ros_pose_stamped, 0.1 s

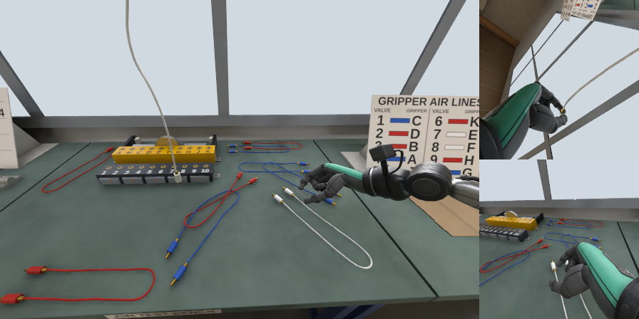R 499 -194 96, 0 67 -75, 100 1 1, 17, tips 15 24 124, 15 70 125, 7 43 74, -10 41 66, -22 40 59. L 528 114 669, 99 0 14, 0 100 0, 2, tips 16 -35 124, 16 -60 126, 7 -44 64, -10 -43 57, -22 -41 52. Base. Camera 193 -4 425, 81 -4 -58, -4 -100 1
right_pose: {position: {x: 0.4988, y: -0.1940, z: 0.0956}, orientation: {x: -0.656, y: -0.666, z: -0.253, w: 0.251}}
right_gripper: {position: 0.0173}
right_thumb: {thumb_x: 0.0151, thumb_y: 0.0243, thumb_z: 0.1242}
right_index: {index_x: 0.0153, index_y: 0.0699, index_z: 0.1251}
right_middle: {middle_x: 0.0065, middle_y: 0.0432, middle_z: 0.0742}
right_ring: {ring_x: -0.0101, ring_y: 0.0406, ring_z: 0.0663}
right_little: {little_x: -0.0216, little_y: 0.0396, little_z: 0.0592}
left_pose: {position: {x: 0.5282, y: 0.1144, z: 0.6692}, orientation: {x: -0.001, y: 0.656, z: 0.001, w: 0.755}}
left_gripper: {position: 0.0022}
left_thumb: {thumb_x: 0.0162, thumb_y: -0.0349, thumb_z: 0.1245}
left_index: {index_x: 0.0163, index_y: -0.0598, index_z: 0.1261}
left_middle: {middle_x: 0.0067, middle_y: -0.0443, middle_z: 0.0643}
left_ring: {ring_x: -0.0103, ring_y: -0.0425, ring_z: 0.0573}
left_little: {little_x: -0.0217, little_y: -0.0410, little_z: 0.0519}
base: {forward: 0.0000, left: 0.0000, turn_left: 0.000}

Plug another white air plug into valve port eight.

right_pose: {position: {x: 0.4989, y: -0.1941, z: 0.0955}, orientation: {x: -0.656, y: -0.666, z: -0.253, w: 0.251}}
right_thumb: {thumb_x: 0.0154, thumb_y: 0.0246, thumb_z: 0.1242}
right_index: {index_x: 0.0151, index_y: 0.0703, index_z: 0.1250}
right_middle: {middle_x: 0.0064, middle_y: 0.0435, middle_z: 0.0738}
right_ring: {ring_x: -0.0102, ring_y: 0.0407, ring_z: 0.0659}
right_little: {little_x: -0.0214, little_y: 0.0395, little_z: 0.0589}
left_gripper: {position: 0.0000}
left_thumb: {thumb_x: 0.0175, thumb_y: -0.0449, thumb_z: 0.1214}
left_index: {index_x: 0.0176, index_y: -0.0501, index_z: 0.1230}
left_middle: {middle_x: 0.0067, middle_y: -0.0442, middle_z: 0.0643}
left_ring: {ring_x: -0.0104, ring_y: -0.0426, ring_z: 0.0573}
left_little: {little_x: -0.0219, little_y: -0.0409, little_z: 0.0519}
